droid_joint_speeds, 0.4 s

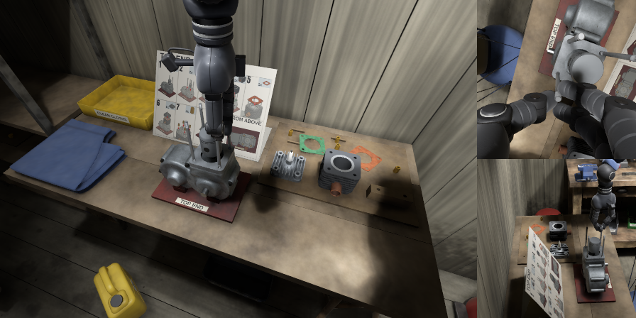R joints 143 7 -112 122 -47 37 -159, 493 134 288, -1 1 -100, 99 15 -1, 0, tips 0 -10 176, 15 11 178, -15 6 177. Torso joints 611. Base. Camera 133 14 606, 66 15 -74, 21 -98 0

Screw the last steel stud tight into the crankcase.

[-0.09, 0.02, 0.11, 0.01, -0.15, -0.04, 1.49, 1.00, 0.000, -0.011, 0.005, 0.000, 0.007, 0.003, 0.000, 0.007, 0.005, 0.001, 0.000, 0.000, 0.000]
